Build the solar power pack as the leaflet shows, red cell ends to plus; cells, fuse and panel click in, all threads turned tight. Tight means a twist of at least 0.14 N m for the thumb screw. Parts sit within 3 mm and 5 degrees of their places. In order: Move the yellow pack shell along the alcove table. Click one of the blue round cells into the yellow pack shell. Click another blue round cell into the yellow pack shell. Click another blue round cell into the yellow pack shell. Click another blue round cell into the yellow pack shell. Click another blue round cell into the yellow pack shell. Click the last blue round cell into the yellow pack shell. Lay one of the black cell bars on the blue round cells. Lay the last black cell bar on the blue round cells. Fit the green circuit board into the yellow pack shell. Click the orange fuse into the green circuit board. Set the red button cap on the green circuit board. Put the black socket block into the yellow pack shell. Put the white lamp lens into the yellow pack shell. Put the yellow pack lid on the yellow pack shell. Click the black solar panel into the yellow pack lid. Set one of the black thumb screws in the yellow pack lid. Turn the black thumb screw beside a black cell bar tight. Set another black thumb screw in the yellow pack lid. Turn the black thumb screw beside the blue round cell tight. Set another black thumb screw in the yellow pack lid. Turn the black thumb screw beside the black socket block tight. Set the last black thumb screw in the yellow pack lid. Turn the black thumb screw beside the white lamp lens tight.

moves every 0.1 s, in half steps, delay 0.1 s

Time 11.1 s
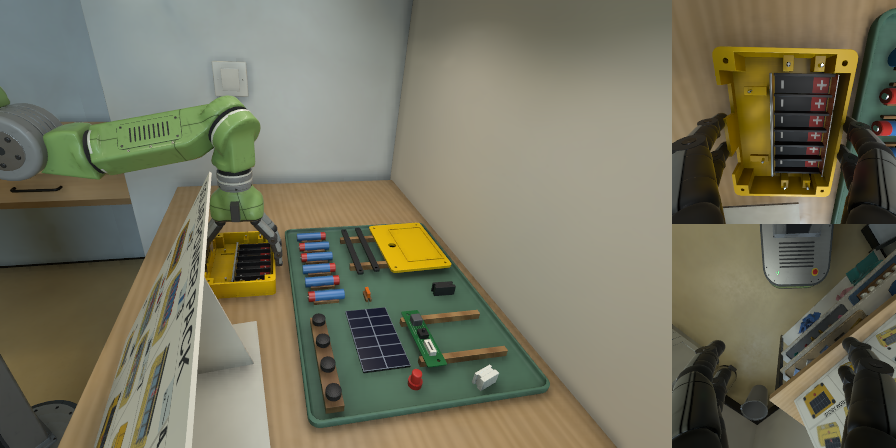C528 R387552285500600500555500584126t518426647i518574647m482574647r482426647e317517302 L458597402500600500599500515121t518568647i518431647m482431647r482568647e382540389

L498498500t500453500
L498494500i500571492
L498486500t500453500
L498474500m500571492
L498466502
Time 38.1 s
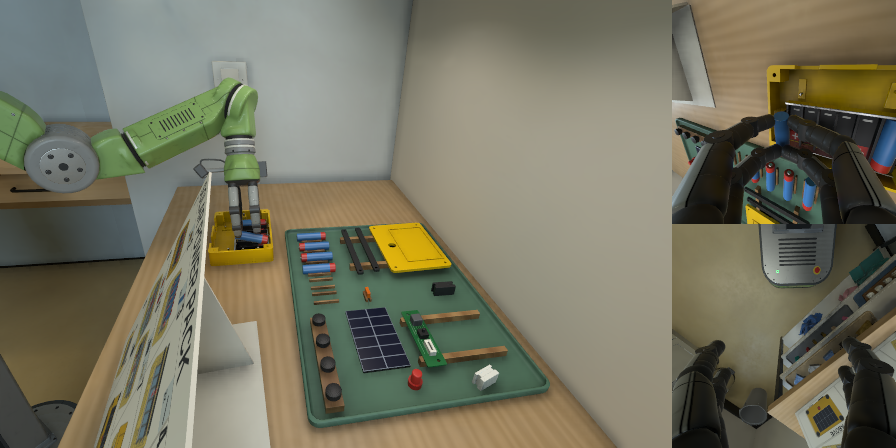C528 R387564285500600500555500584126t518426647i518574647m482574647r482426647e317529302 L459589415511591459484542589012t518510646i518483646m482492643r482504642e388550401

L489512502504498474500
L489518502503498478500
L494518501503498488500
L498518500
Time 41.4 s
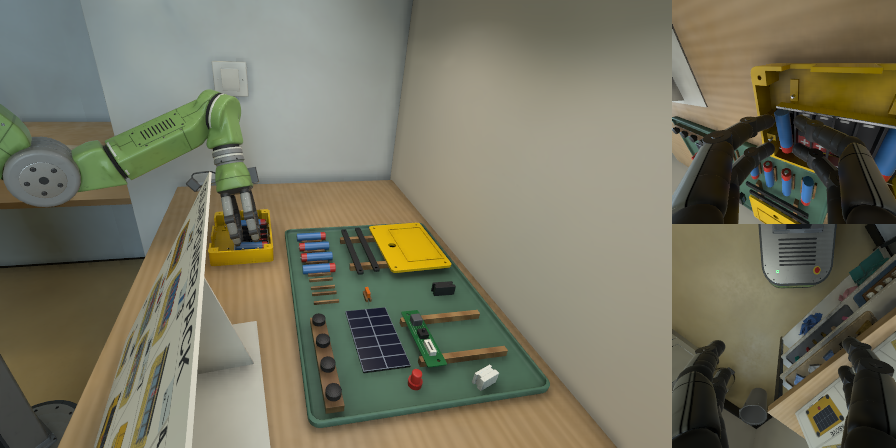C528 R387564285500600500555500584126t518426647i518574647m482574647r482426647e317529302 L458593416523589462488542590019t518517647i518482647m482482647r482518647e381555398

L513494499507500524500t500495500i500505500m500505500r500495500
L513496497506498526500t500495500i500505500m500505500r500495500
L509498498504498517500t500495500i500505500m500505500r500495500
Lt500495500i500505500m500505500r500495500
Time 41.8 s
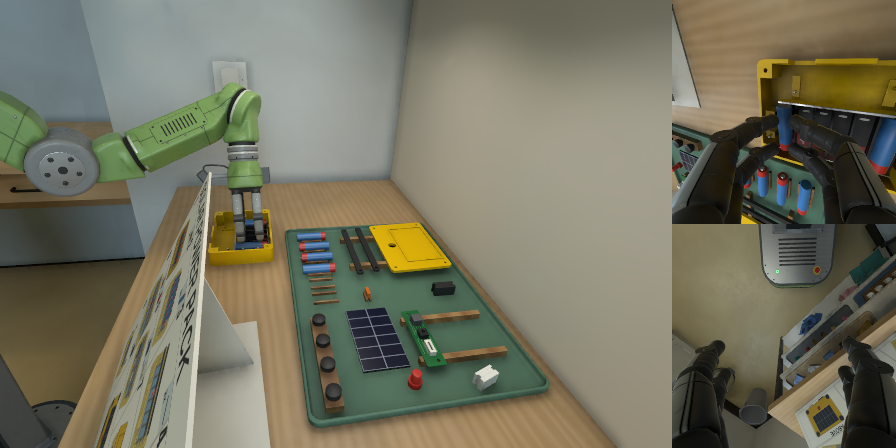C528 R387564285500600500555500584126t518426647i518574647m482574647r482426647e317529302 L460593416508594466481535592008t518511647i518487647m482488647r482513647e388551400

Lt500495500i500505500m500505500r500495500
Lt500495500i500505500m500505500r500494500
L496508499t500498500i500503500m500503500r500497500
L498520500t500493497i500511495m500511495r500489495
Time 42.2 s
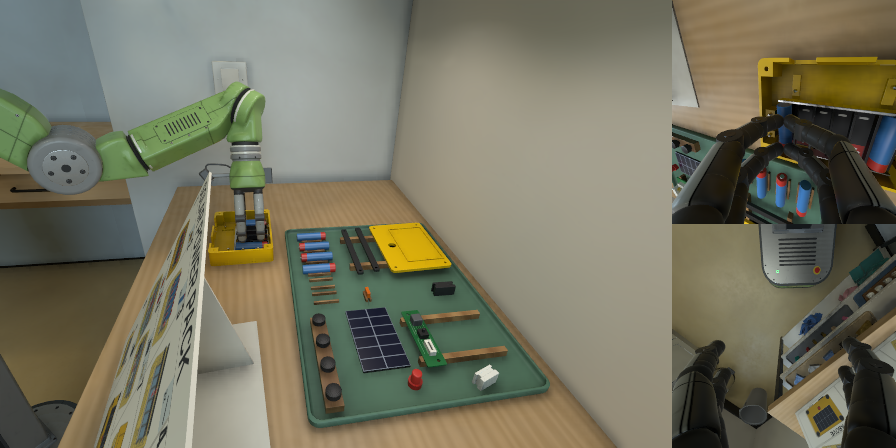C528 R387564285500600500555500584126t518426647i518574647m482574647r482426647e317529302 L460593416507594466481535592000t518506647i518492647m482492647r482508647e390550401

L498526500t500484492i500523488m500522488r500478488
L498526498t500490495i500515493m500514493r500486493
L498520498t500497499i500506498m500505498r500495498
Lt500495498i500509497m500509497r500491497
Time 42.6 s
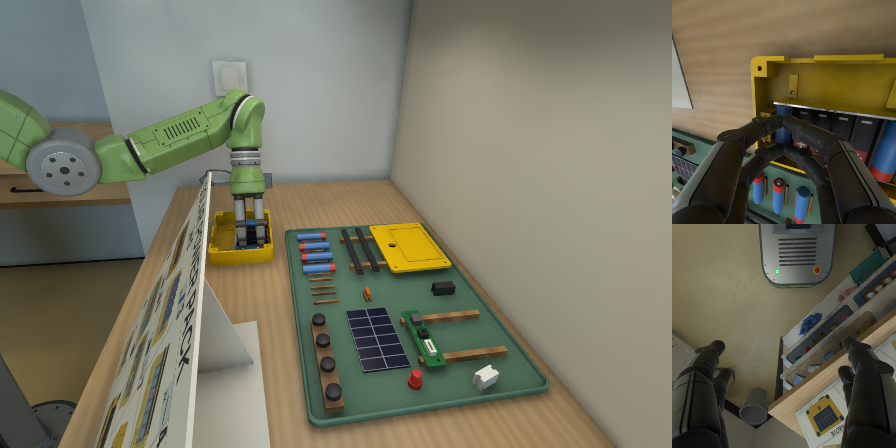C528 R386564285500600500555500584126t518426647i518574647m482574647r482426647e317529302 L460596416508594466481535592000t518504646i518493646m482494646r482506646e389551401

Lt500495498
Li500510496
L498516498
L498504498t500500499i500505498m500504498r500497498
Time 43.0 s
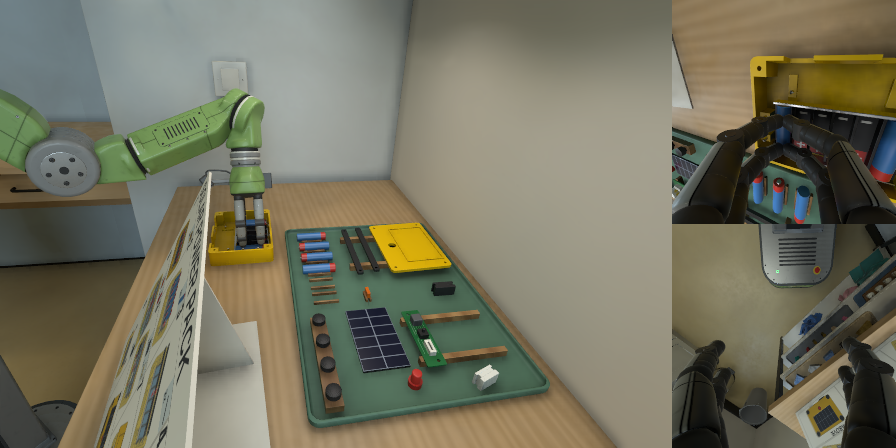C528 R386564285500600500555500584126t518426647i518574647m482574647r482426647e317529302 L460596416508594466481535592000t518504646i518493647m482494646r482505646e390551401

L498488498t500508500i500495500m500494500r500507500
L501468496502500502500t500514500i500489500m500488500r500513500
L508450494504502501500i500488500m500488500r500512500
L527454480515502499500
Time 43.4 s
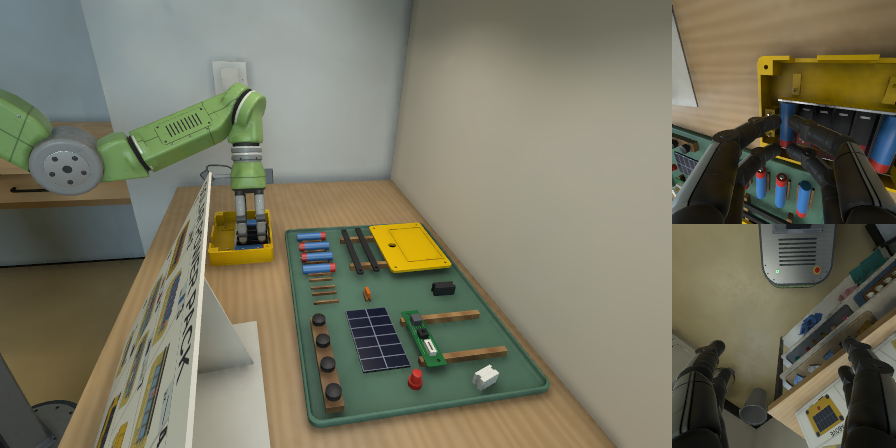C528 R387564285500600500555500584126t518426647i518574647m482574647r482426647e317529302 L461592416507594467481534592011t518514646i518487646m482487646r482513646e390551401

L553464465523502499500
L572476455531500499500t500501500
L583486451535500500500
L583502451535500498500
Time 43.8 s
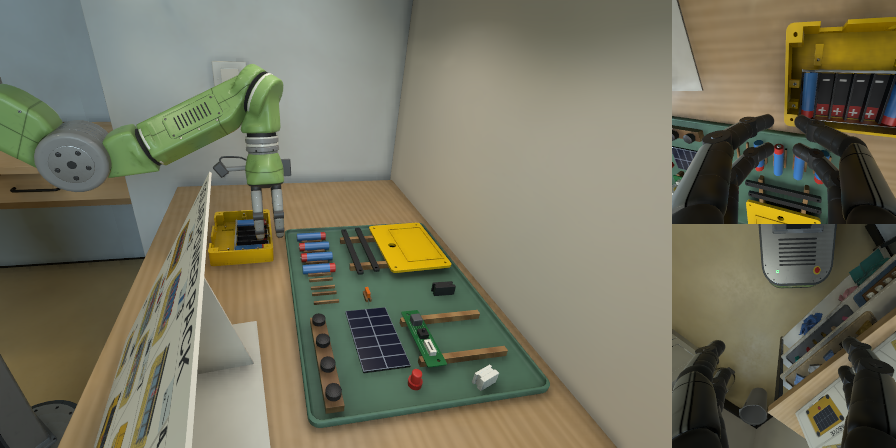C528 R386564285500600500555500584126t518426647i518574647m482574647r482426647e317529302 L473586409507599484482517597022t518519647i518481646m482481646r482519646e397547398

L581514453533500497500
L565518459528500496500
L548514468522500495500
L529510480515500497500
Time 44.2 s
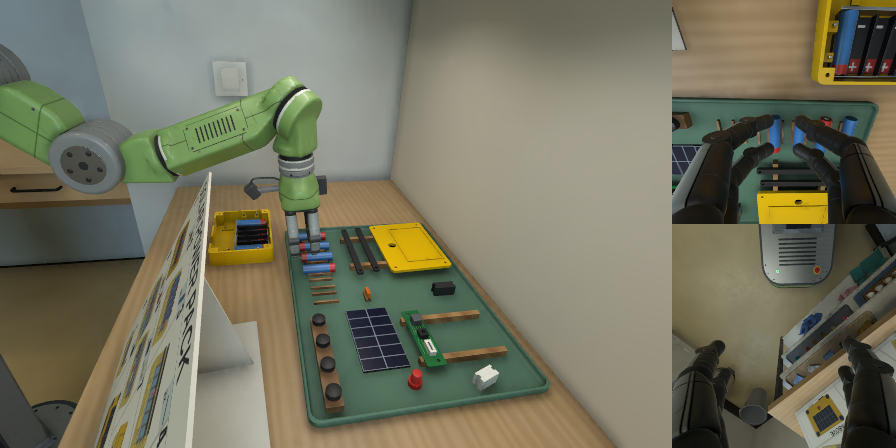C528 R387564285500600500555500584126t518426647i518574647m482574647r482426647e316529302 L489589400507600506482495598022t518519647i518481646m482481646r482519646e409544391

L517504489509498498500
hold
L500500500500500498500
hold
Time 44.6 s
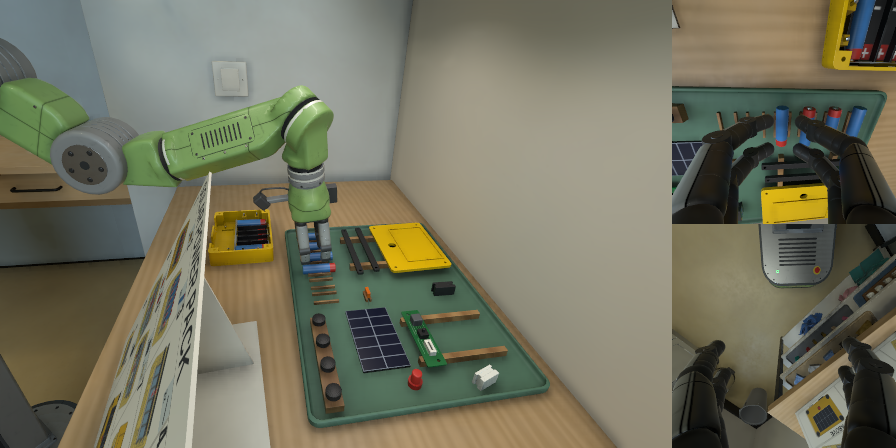C528 R387564285500600500555500584126t518426647i518574647m482574647r482426647e316529302 L493590398508599512481490598022t518519647i518481646m482481646r482519646e412543388

hold
hold
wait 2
L498510500
L500524500500502500500
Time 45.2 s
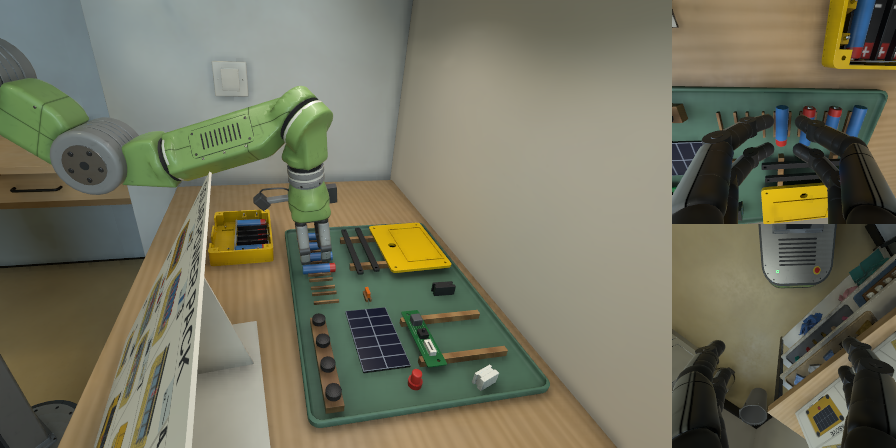C528 R387564285500600500555500584126t518426647i518574647m482574647r482426647e316529302 L493590398508599512481490598022t518519647i518481646m482481646r482519646e412543388

L500534500
L500534500500502498500
L498528500
L498518500
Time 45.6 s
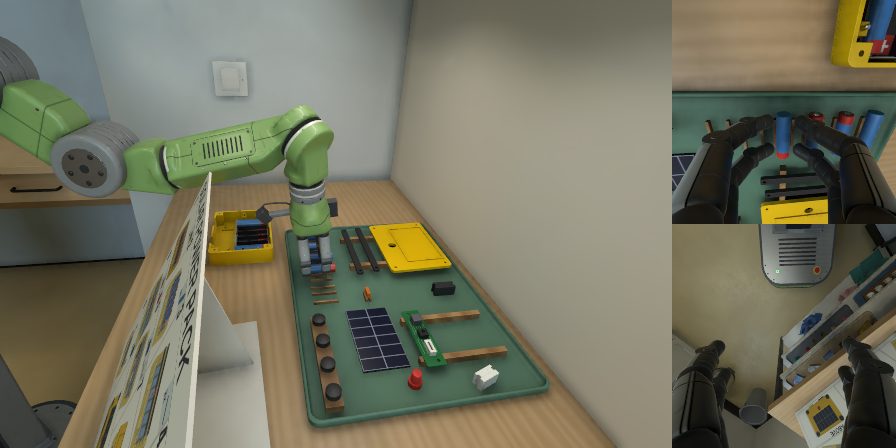C528 R387564285500600500555500584126t518426647i518574647m482574647r482426647e316529302 L493597398508599512483490598022t518519647i518481646m482481646r482519646e412544388

L496508499
hold
hold
L498502502t500496501m500496500r500504500
Lt500497501i500503500
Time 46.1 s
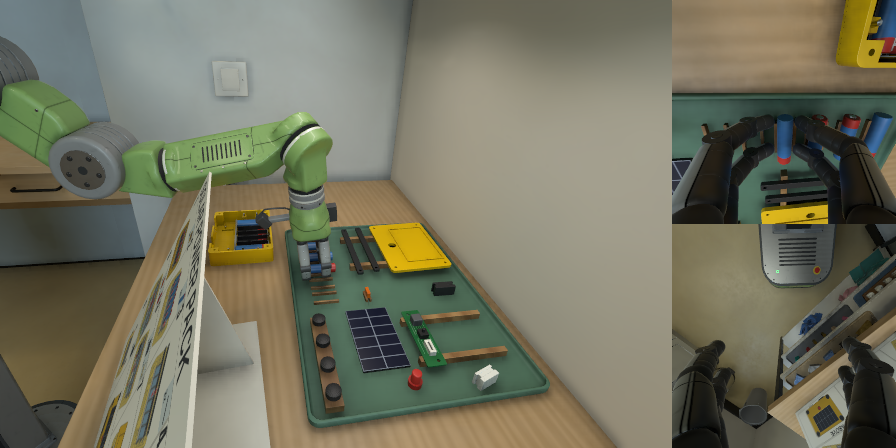C528 R387564285500600500555500584126t518426647i518574647m482574647r482426647e316529302 L493599398509599512483490598022t518519647i518481646m482481646r482519646e411545388

Lt500496501
Lt500496500i500502500m500495501
Lt500496500m500495501
Lt500496500
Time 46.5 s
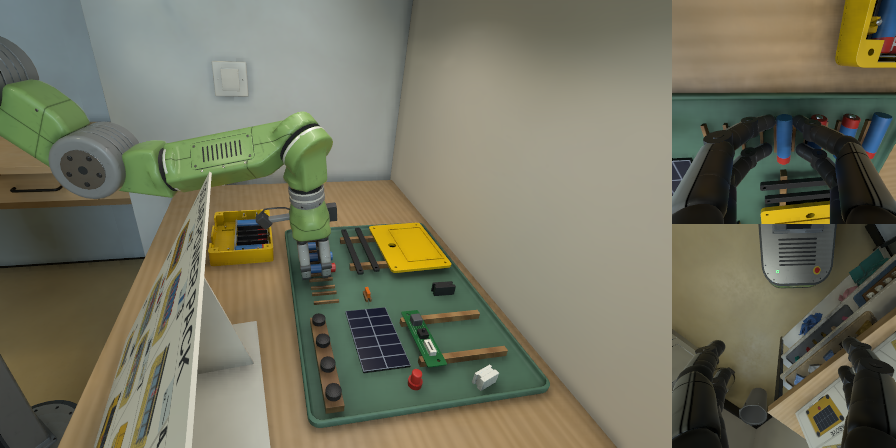C528 R386564285500600500555500584126t518426647i518574647m482574647r482426647e316529302 L493599398509599512483490598018t518516648i518483646m482479646r482522646e411545388

Lt500495500
Lt500494499m500497501
Lt500493498i500502500m500498501
hold
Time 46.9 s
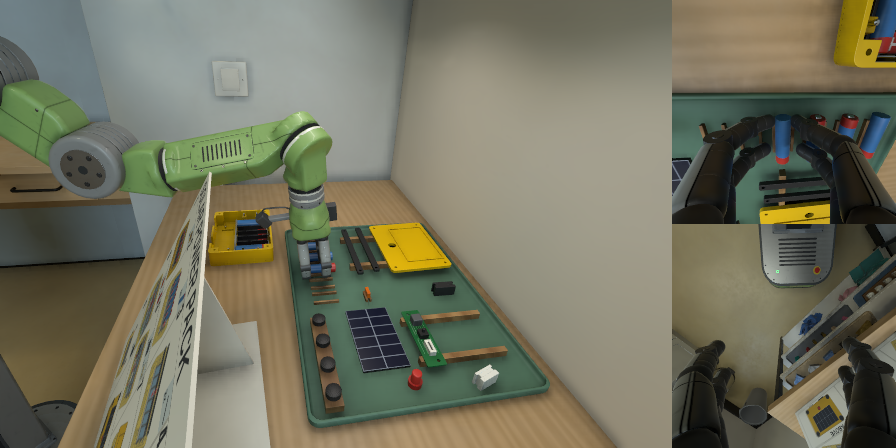C528 R386564285500600500555500584126t518426647i518574647m482574647r482426647e317529302 L493599399509599512483490598016t519514649i518482646m482477646r482523646e411545388

hold
L500500498498500516500t500495498i500499500m500504500r500496500
L502498498495500530500
L502496498495500532500m500504500r500496500
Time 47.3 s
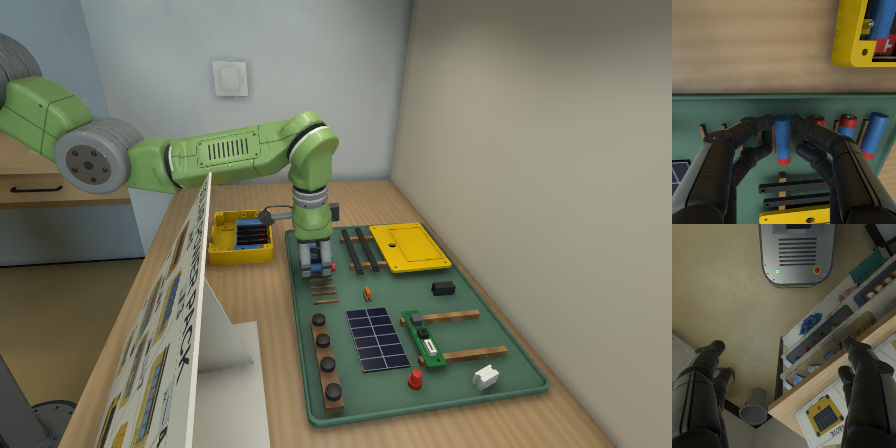C528 R386564285500600500555500584126t518426647i518574647m482574647r482426647e317529302 L493599399502599511484489598015t519513648i518481646m482479646r482521646e414543388

L500494498494500525500m500504500r500496500
L498494498497500514500t500497499m500498501r500496500
Lr500496500
Lr500496500
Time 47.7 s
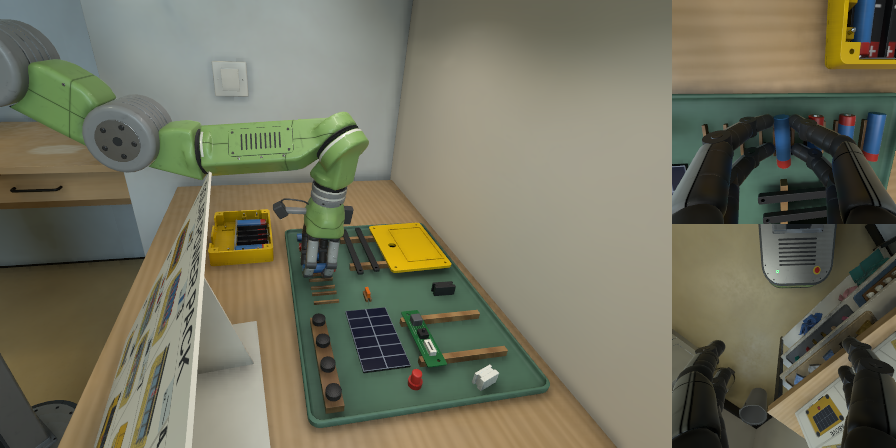C528 R387564285500600500555500584126t518426647i518574647m482574647r482426647e316529302 L494598399487599508485490598015t519512648i518481646m482482646r482517646e424534390

L497496497500500500500r500496500
L498484498t500495498i500504499m500504499r500497499
L498468500t500491496i500510497m500510497r500492497
L496452501t500488495i500516494m500515495r500487494
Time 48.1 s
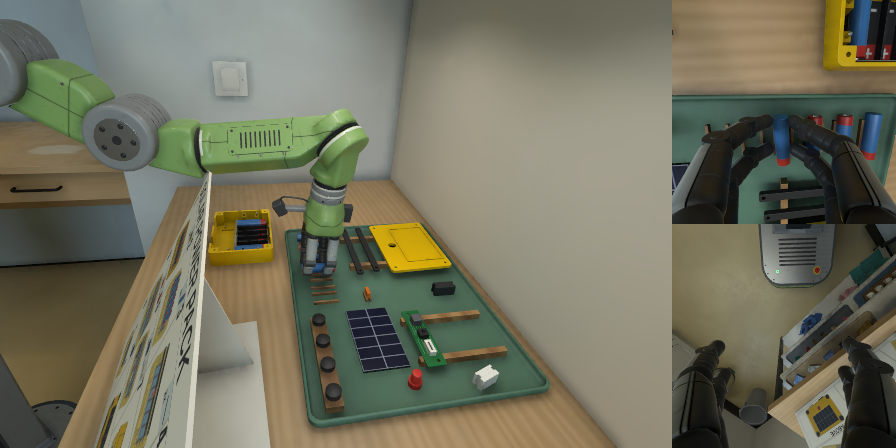C528 R387564285500600500555500584126t518426647i518574647m482574647r482426647e316529302 L494596398487599508485490598014t519510647i518480647m482482646r482514646e425534389

L488448508i500517494m500512495r500488495
L465454529498498498500i500517494m500508497
L440466554497498493500
L423478569496498491500
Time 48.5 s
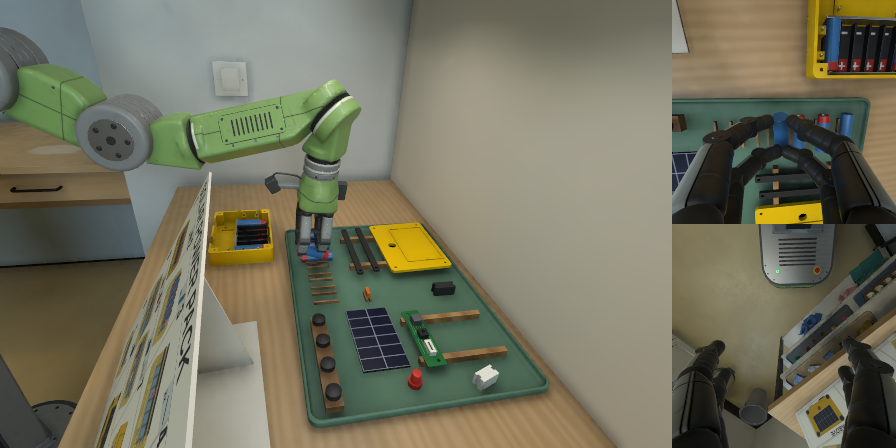C528 R387564285500600500555500584126t518426647i518574647m482574647r482426647e316529302 L489587402489599508484491598012t519509647i518481646m482492643r482505642e421534391

L418486573495498493500
L415494577495498493500
L415500577495498493500
L415510575495498493500
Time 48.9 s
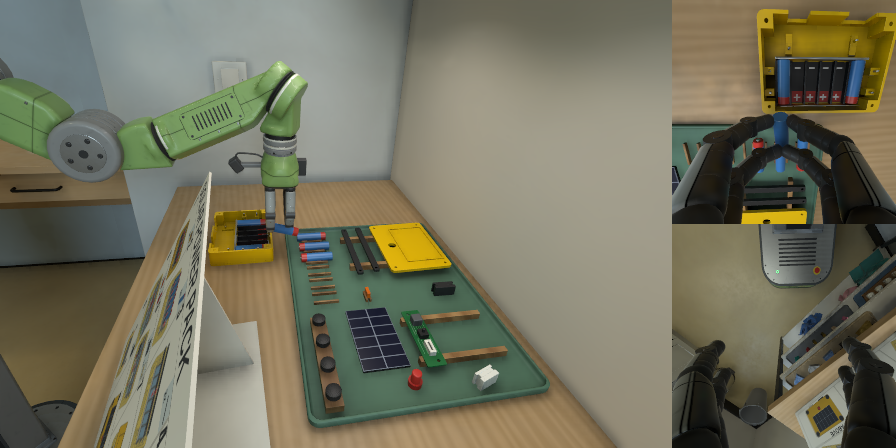C528 R387564285500600500555500584126t518426647i518574647m482574647r482426647e316529302 L473585418496600504483495598012t519509647i518482646m482492643r482505643e405542396

L418516573495498493500
L430518562497498493500
L448514548499498496500t500491496i500514495m500502499r500498499
L466508531t500492497i500513496m500501500r500499500
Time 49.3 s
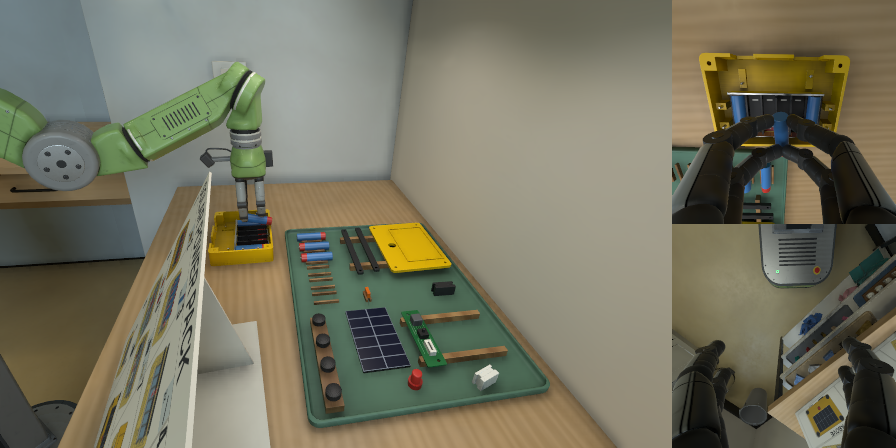C528 R387564285500600500555500584126t518426647i518574647m482574647r482426647e317529302 L458588432502600501481500598012t519509647i518482646m482492643r482505643e391548399

L480504518500500500500t500494498i500510497m500498501r500502501
L488502506t500495498i500508497m500497501r500503501
L494500501m500497501r500503501
hold
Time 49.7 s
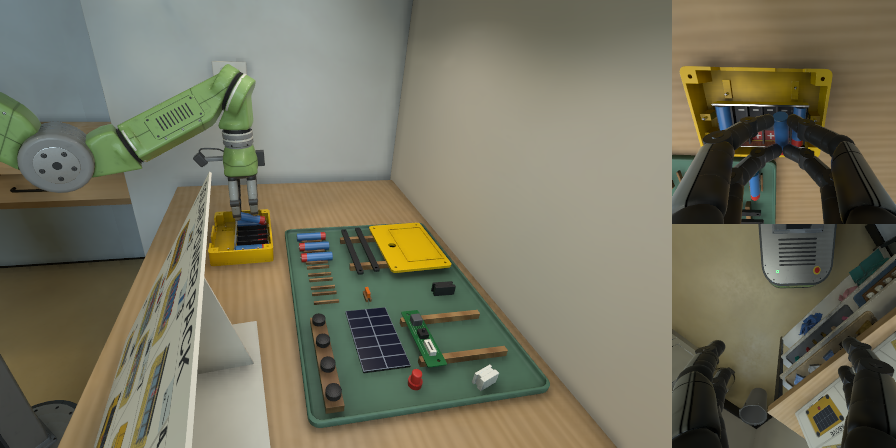C528 R387564285500600500555500584126t518426647i518574647m482574647r482426647e317529302 L454589435503600500481500598012t519510647i518481646m482490644r482507644e388549400

Li500508498
Lt500495498
Lt500496499i500503500m500502500r500498500
Lt500502502i500497503m500497503r500503503
Lt500501502i500500502m500500502r500500503
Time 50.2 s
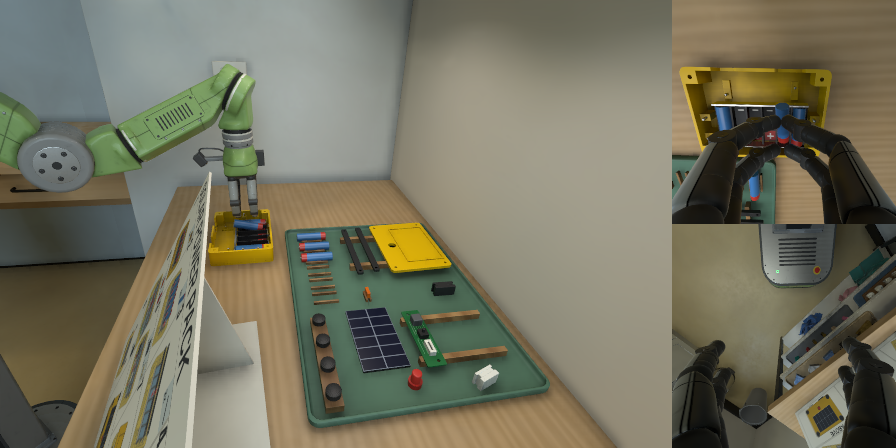C528 R387564285500600500555500584126t518426647i518574647m482574647r482426647e317529302 L454589435503600501481500598000t519504645i518489644m482489644r482508644e388549400

Li500502502m500501502r500499502
Li500504500m500504500r500496500
L496500499501500496500i500505500m500505500r500495500
L488502497503500486500i500506500m500505500
L479504495504500474500m500505500
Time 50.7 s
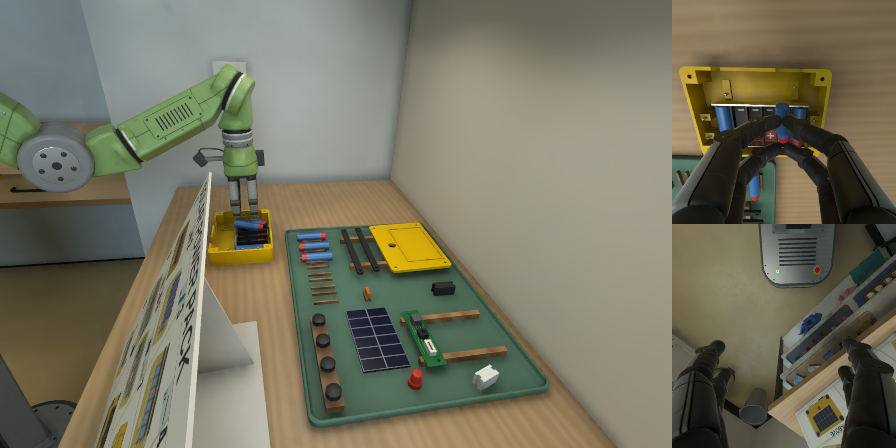C528 R387564285500600500555500584126t518426647i518574647m482574647r482426647e317529302 L454589435503600501481500598000t519505647i518490647m482491647r482506647e387549399

L470506495507500463500t500495498i500507497m500507497r500493497
L465508492508500455500t500492496i500510495m500510495r500489495
L471512493509498461500t500495498i500505497m500505497r500494497
L481516496506498473500r500494497
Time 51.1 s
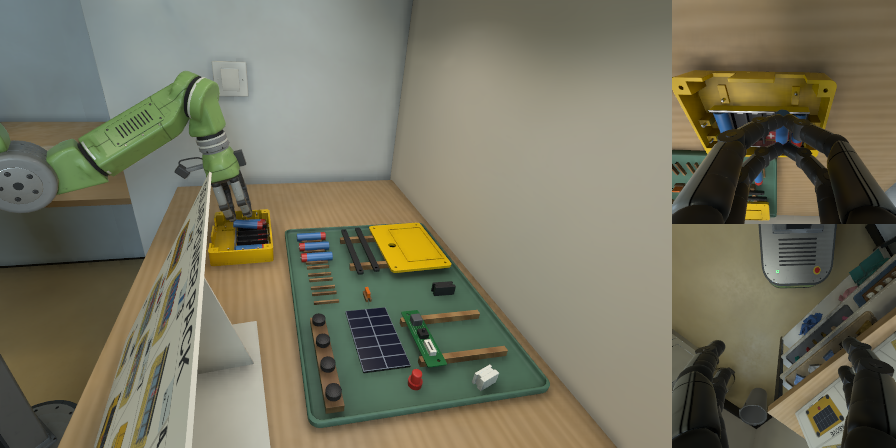C528 R387564285500600500555500584126t518426647i518574647m482574647r482426647e317529302 L449590434528596505481500598000t519505647i518493647m482493647r482505647e371556392

L490520498504500484500
L498516500
L500510500i500505498m500505498
Lt500497498r500495498
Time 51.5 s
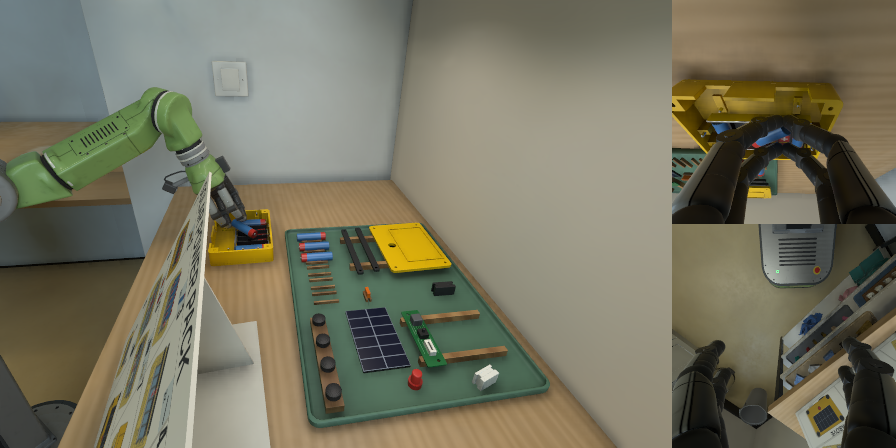C528 R386564285500600500555500584126t518426647i518574647m482574647r482426647e317529302 L447594434540591508481500598000t519504647i518492647m482492647r482505647e362558386

hold
Lm500504498
hold
L500500502
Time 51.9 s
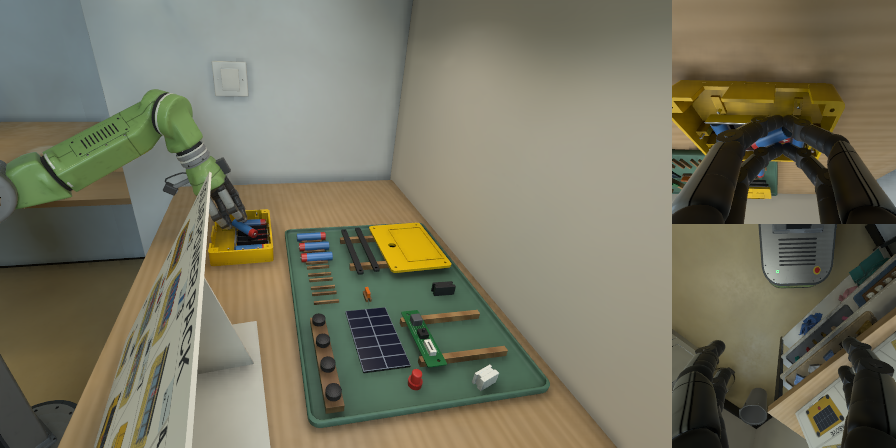C528 R387564285500600500555500584126t518426647i518574647m482574647r482426647e317529302 L447594434540591508481500598000t519505646i518492647m482493646r482505647e362558385

L503500503i500504498r500495498
L505500505
L505498503r500496498
L505498503
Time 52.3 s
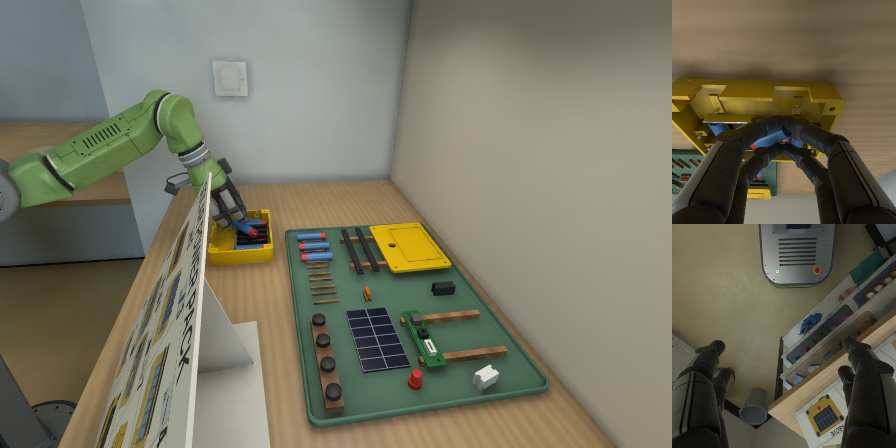C528 R387564285500600500555500584126t518426647i518574647m482574647r482426647e317529302 L448594434540591508481500598000t519505646i518492646m482492646r482505647e363558386

L506498501m500504498
L504498501t500497499
L504498501r500496498
Lt500498499
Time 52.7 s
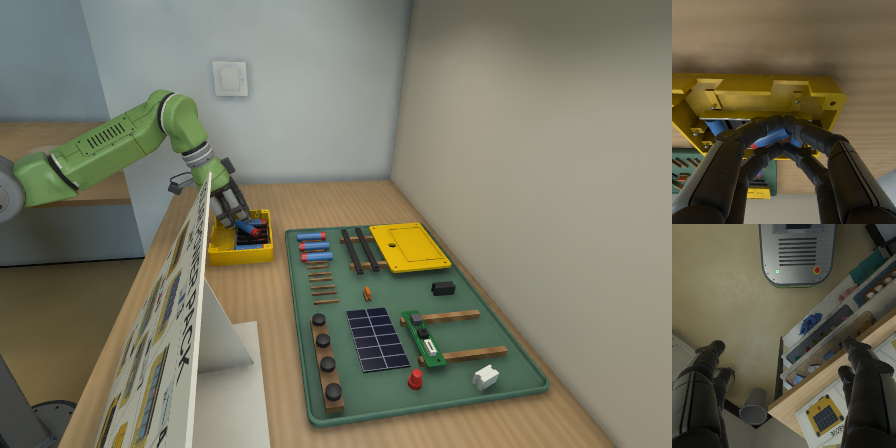C528 R387564285500600500555500584126t518426647i518574647m482574647r482426647e317529302 L450594435540591508481500598000t519505646i518492646m482492646r482505646e364558387

Lt500494497i500509496m500509496r500491496
Lt500484491i500523487m500523487r500477486
Lt500479488i500530482m500529482r500471481
Lt500479487i500530481m500530481r500470480
L498494502t500479487i500531481m500530481r500470480
L494488501500500502500t499478486i500532479m500532480r500468478
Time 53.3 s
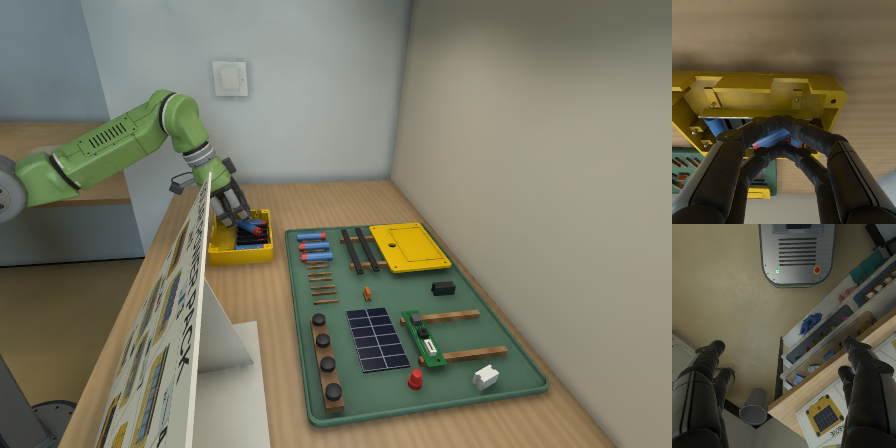C528 R387564285500600500555500584126t518426647i518574647m482574647r482426647e317529302 L450594435540591508481500598000t519503645i518493646m482494645r482504645e365558387

L494482499498500510500t499477486i500533478m500533479r500467478
L498476500495500521500t500476485i500534477m500534478r500466476
L504474501495500523500i500535477m500534477r500465476
L504484501497500514500t500481489i500529483m500528483r500472482
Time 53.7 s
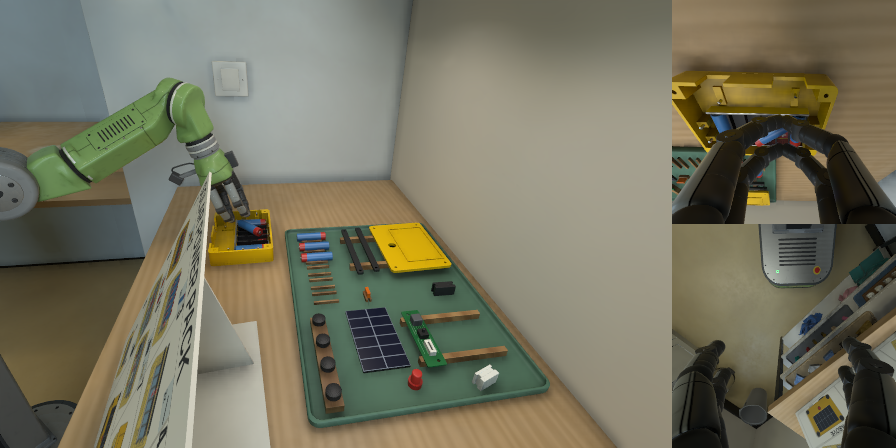C528 R386564285500600500555500584126t518426647i518574647m482574647r482426647e317529302 L449591435533594507481500598000t518503645i518493646m482494645r482504646e368557390

Lt500488493i500520490m500519490r500481489
Lt500495497i500510496m500509496r500491495
Lt500500499i500502499m500501499r500498499
Lt500500499r500498498
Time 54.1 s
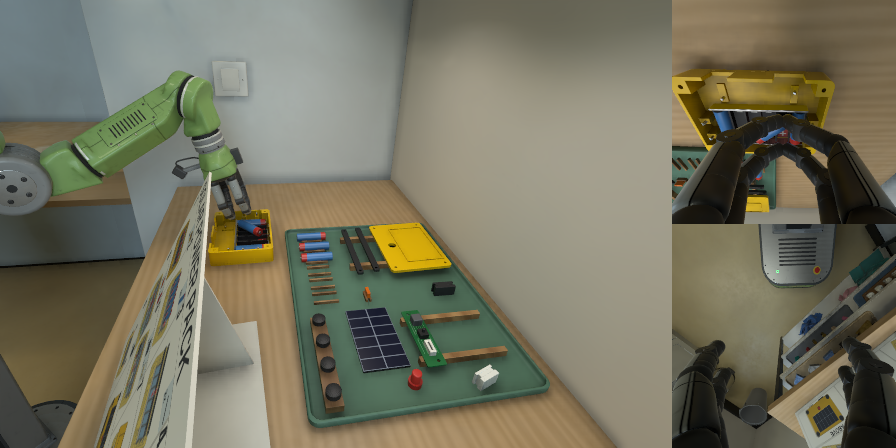C528 R387564285500600500555500584126t518426647i518574647m482574647r482426647e317529302 L450589435527596505481500598000t519504646i518493646m482494646r482505646e372556392

Li500501499m500501499
hold
Li500502499
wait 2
L505496495499516506500t500500499i500501499m500501499r500499499
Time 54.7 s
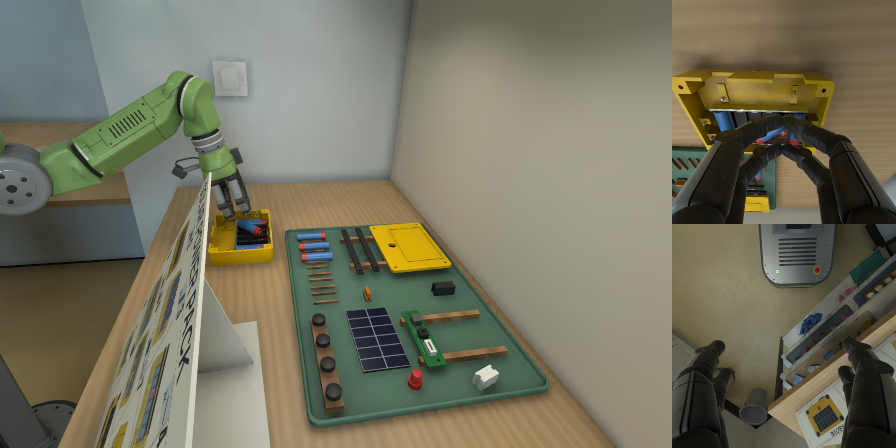C528 R387564285500600500555500584126t518426647i518574647m482574647r482426647e317529302 L450589435527596505481500598000t519505645i518492646m482492646r482505645e372556392

L512494492499532514500t500506500i500495500m500495500r500506500
L519492490500546518500t500514501i500488501m500488501r500514501
L522494486501554521500t500516501i500486501m500486501r500516501
L522494486502550519500t500511501i500490501m500490501r500512501
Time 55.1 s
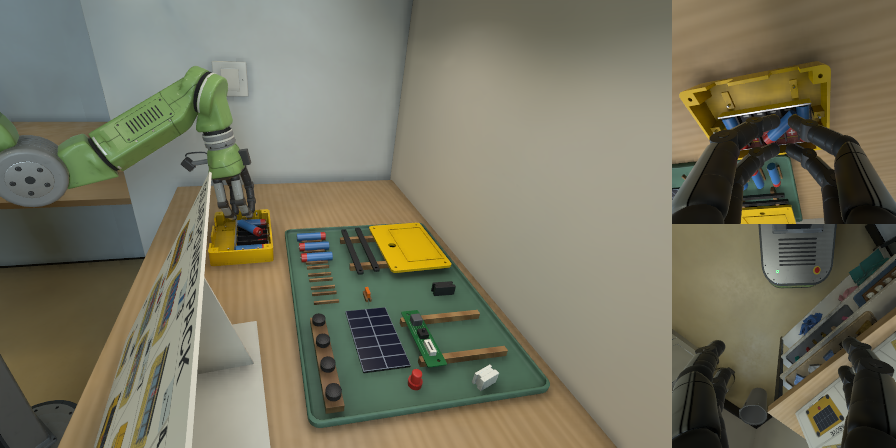C528 R386564285500600500555500584126t518426647i518574647m482574647r482426647e317529302 L452589433520598500501500600007t519511646i518488646m482488646r482510645e378554395

L515494489503538515500t500504500
L508494492502524511500i500499500m500499500r500502500
L503496497501514506500t500499500
Li500501500m500501500r500499500
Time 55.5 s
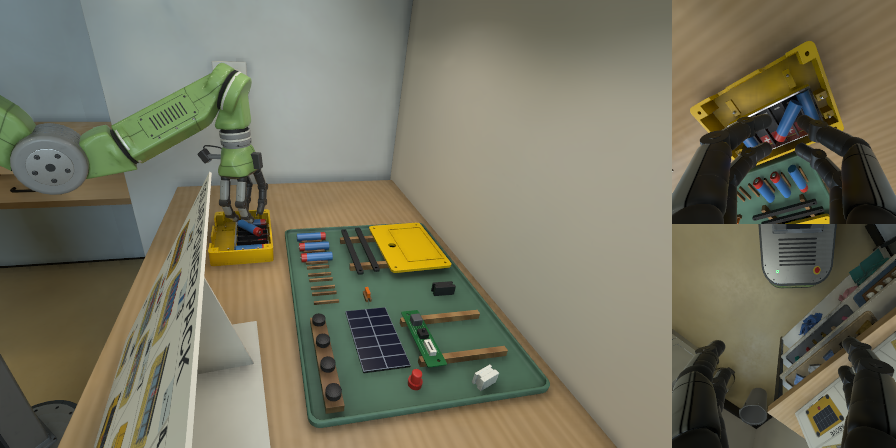C528 R387564285500600500555500584126t518426647i518574647m482574647r482426647e317529302 L456588431507600497531500595027t519522646i518478647m482478646r482522646e386549398

L498498500500502500500
hold
Lt500499500i500501500m500501500r500499500
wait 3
L500498500502518500500t500499499i500503499m500503499r500498499
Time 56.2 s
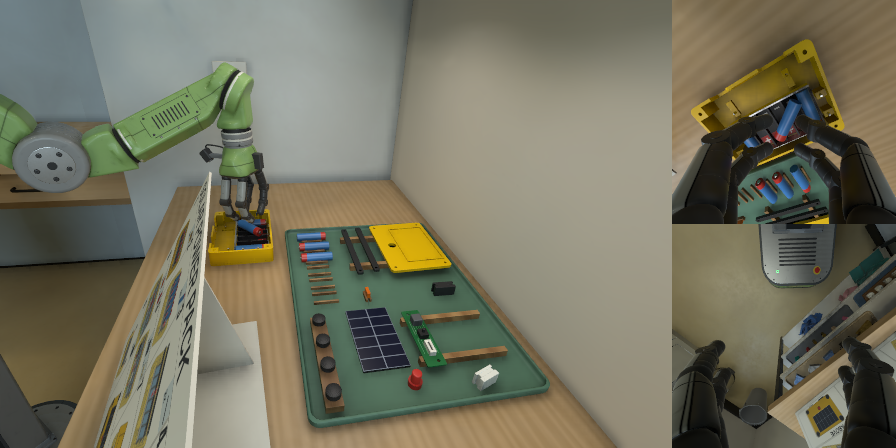C528 R387564285500600500555500584126t518426647i518574647m482574647r482426647e317529302 L456588431506600497532501595024t519520646i518480647m482480646r482520646e387549399

L502496502502534500500t500493498i500512496m500511497r500489497
L502496502502540502500t500498500i500504499m500503499r500497500
L502498502502538502500t500492498i500511496m500511496r500489497
L500498500502528500500t500503501i500494502m500495502r500505502
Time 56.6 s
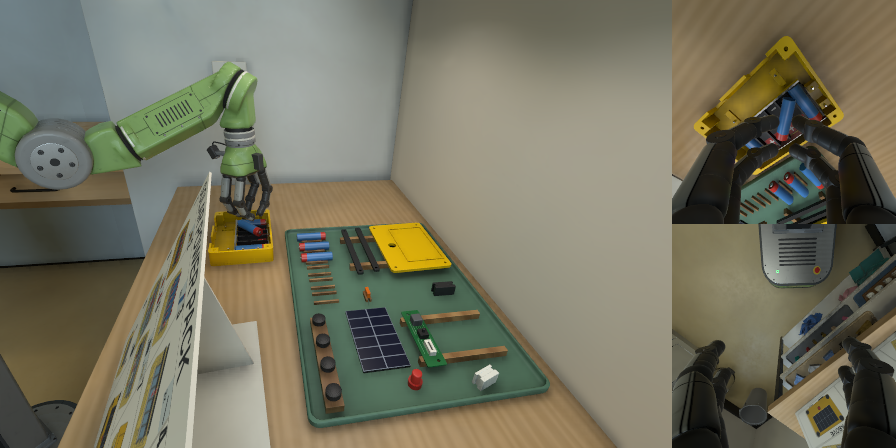C528 R387564285500600500555500584126t518426647i518574647m482574647r482426647e317529302 L456588431505600497550500587013t519516645i518487644m482486645r482514645e388547399

L498498500500516500500t500504501m500494502
L498498500500508500500
hold
hold
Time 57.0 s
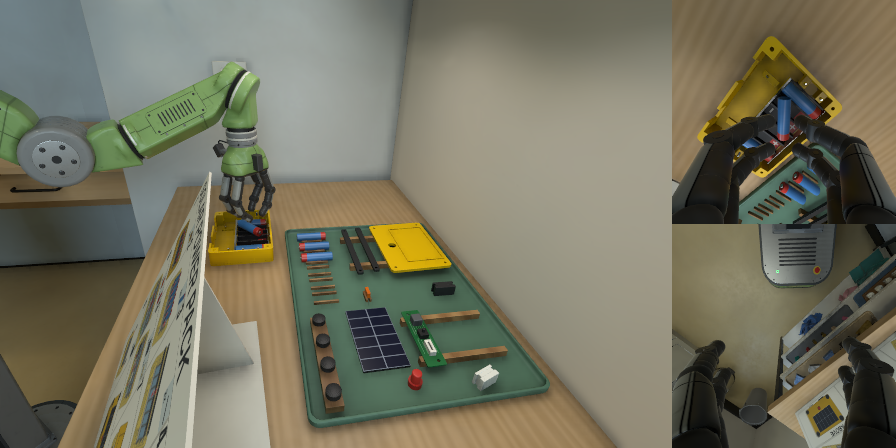C528 R387564285500600500555500584126t518426647i518574647m482574647r482426647e317529302 L457588432504600497563500578021t519519646i518482646m482482646r482518646e389546399

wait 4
L498510500
L496524499502500500500
L496532499
L498532500502502502500
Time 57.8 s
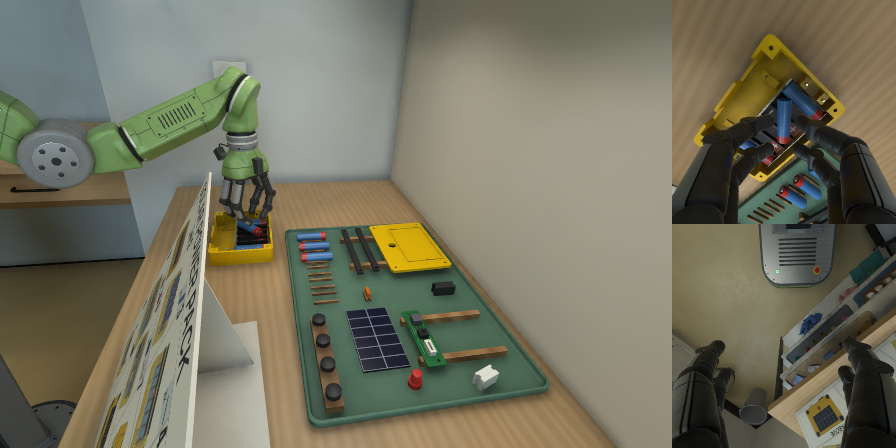C528 R387564285500600500555500584126t518426647i518574647m482574647r482426647e317529302 L457591432503600497562500578022t519519646i518481646m482481646r482519647e388547399

L498528500
L498520500500500500500
hold
L496504499
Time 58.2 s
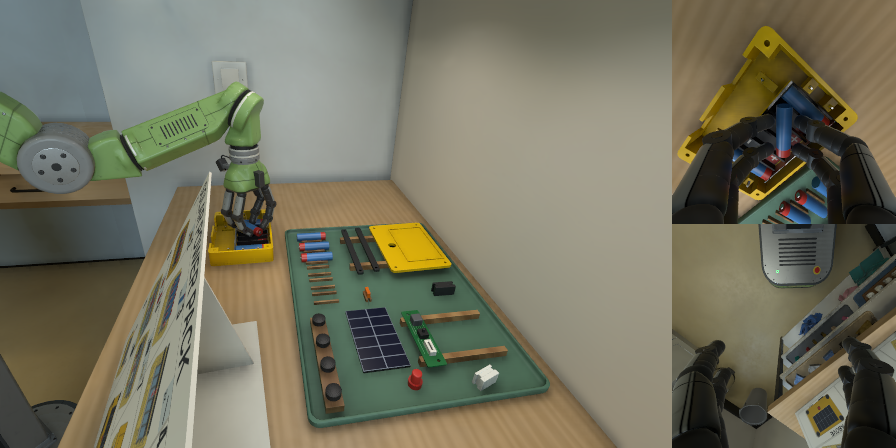C528 R387564285500600500555500584126t518426647i518574647m482574647r482426647e317529302 L457596432502600498563500578021t519518646i518481646m482481646r482517646e388549399

Lt500501501r500503501
hold
Lt500499501i500501501m500502501r500499501
Lt500496500i500504500m500504500r500497500
Lt500495500m500505500r500496500
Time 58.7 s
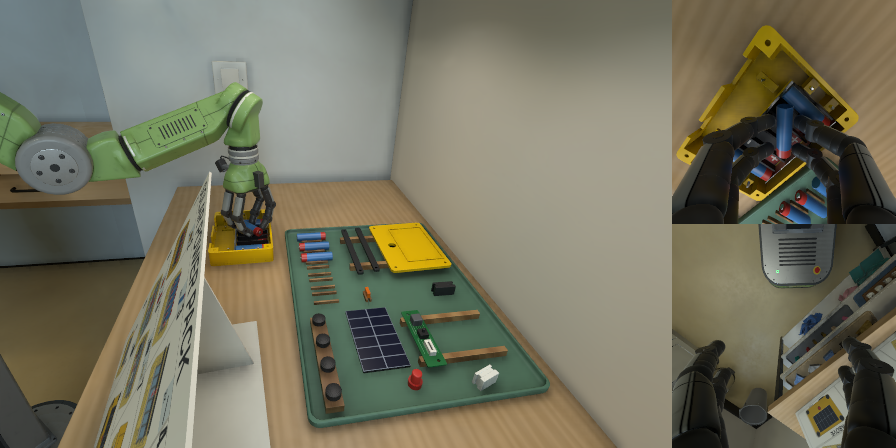C528 R386564285500600500555500584126t518426647i518574647m482574647r482426647e317529302 L457596431503600498563500578020t519518646i518482646m482481647r482517646e388549399

Lt500495500i500504500m500506500r500495500
Lt500499500i500501500m500502500r500499500
Lt500496498i500507497m500508497r500494497
Lt500492496i500513495m500513494r500488495
Lt500490495i500515494m500515493r500485494
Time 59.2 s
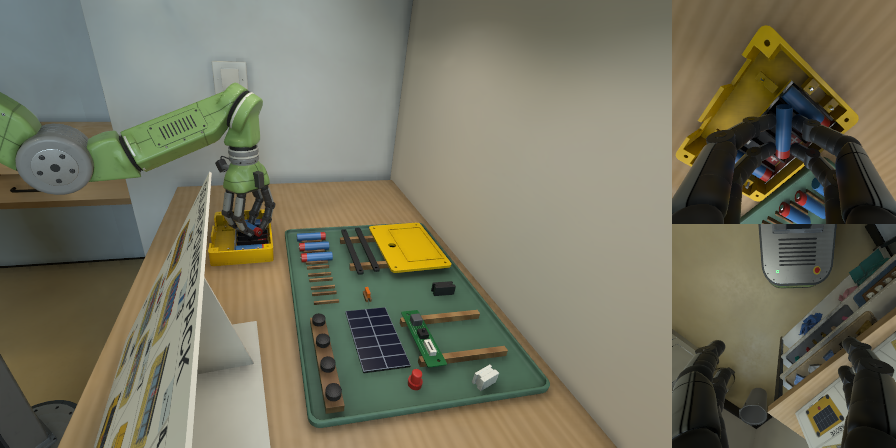C528 R387564285500600500555500584126t518426647i518574647m482574647r482426647e317529302 L457597432502600498563500578015t519515647i518484647m482484647r482515647e388549399

hold
L498496500
L498490500
L498476500
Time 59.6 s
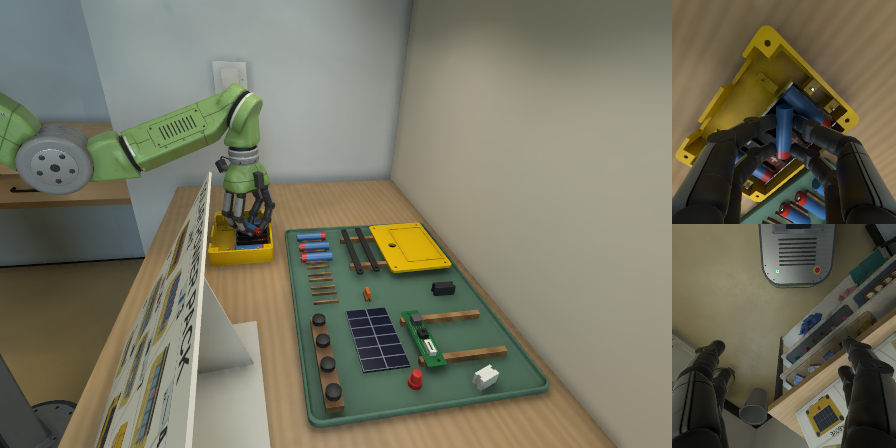C528 R387564285500600500555500584126t518426647i518574647m482574647r482426647e317529302 L457597432502600498563500578013t519514646i518485646m482485646r482514646e388549399

L498464500500498500500
L498460502500488500500
L497466505500476500500
L498480508500454500500
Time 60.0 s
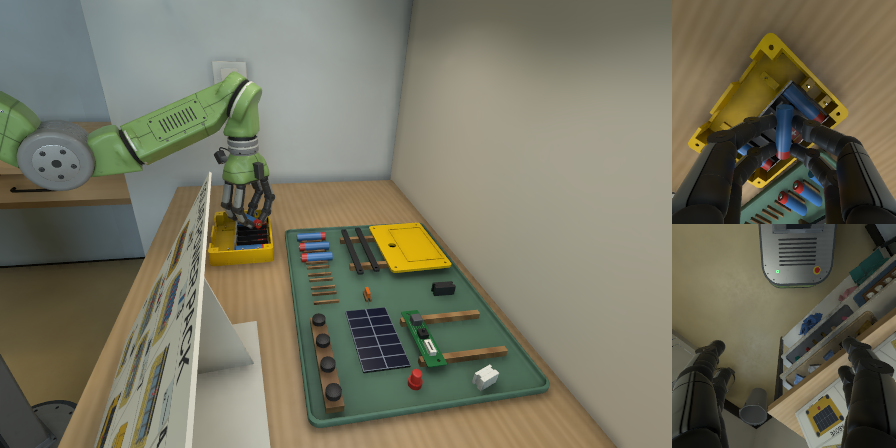C528 R387564285500600500555500584126t518426647i518574647m482574647r482426647e317529302 L457591432502600498560500580013t519514646i518485646m482485646r482514646e389547399

L500492510500436500500
L499500512500426500500
L499502514500426500500
L499500512500436500500
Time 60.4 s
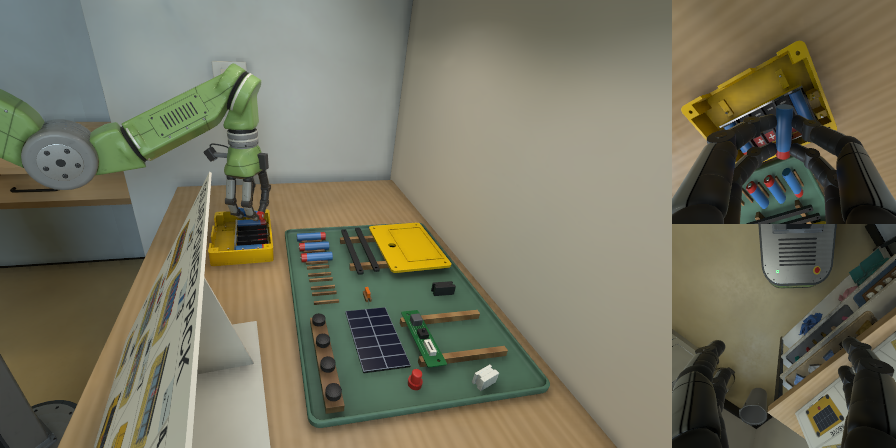C528 R387564285500600500555500584126t518426647i518574647m482574647r482426647e317529302 L457589434503600499522500598013t519514646i518485646m482485646r482514646e390548400

L498500508500450500500
L499500504500468498500
L498498502500482498500
L498498502
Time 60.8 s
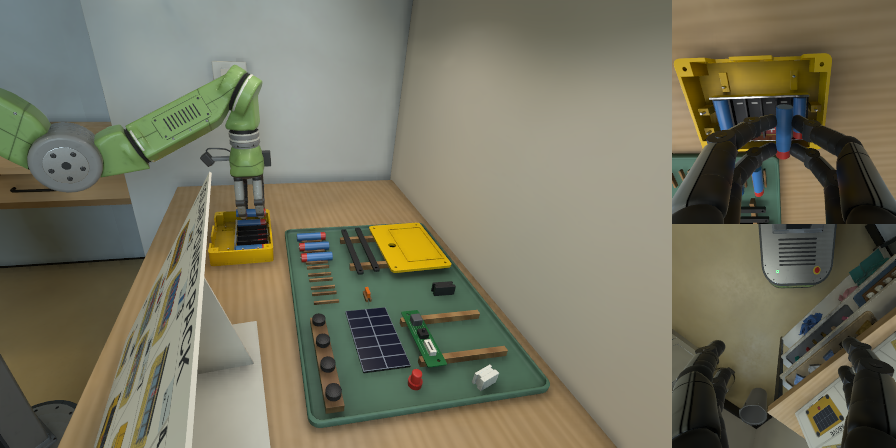C528 R387564285500600500555500584126t518426647i518574647m482574647r482426647e317529302 L457589436503600500486500599013t519514646i518485646m482485646r482514646e390549401

L498498502500498500500
L498498500
hold
hold
hold
